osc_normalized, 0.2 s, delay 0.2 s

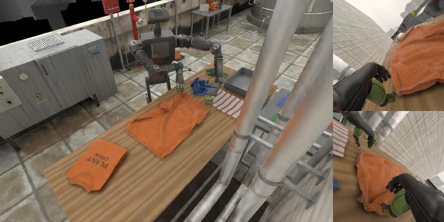R 339 132 86, 26 -14 -95, 95 -12 28, 41, tips 15 19 124, 21 75 125, 4 74 125, -13 75 122, -28 77 109. L 567 307 72, 39 -28 -88, -52 72 -46, 40, tips 15 -19 124, 21 -74 125, 4 -74 126, -12 -75 121, -28 -77 109. Base. Camera 1653 -275 1113, -72 14 -68, 23 97 -4

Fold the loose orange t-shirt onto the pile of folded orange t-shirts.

[0.014, -0.040, 0.077, 0.010, 0.026, 0.010, 0.12, 0.000, 0.000, 0.000, 0.000, 0.000, 0.000, 0.000, 0.000, 0.000, 0.000, 0.000, 0.000, 0.000, 0.000, 0.000, -0.013, 0.018, 0.065, 0.000, 0.000, 0.000, 0.13, 0.000, 0.000, 0.000, 0.000, 0.000, 0.000, 0.000, -0.005, -0.007, 0.000, 0.000, 0.000, 0.000, 0.000, 0.000, 0.000, 0.000, 0.000]
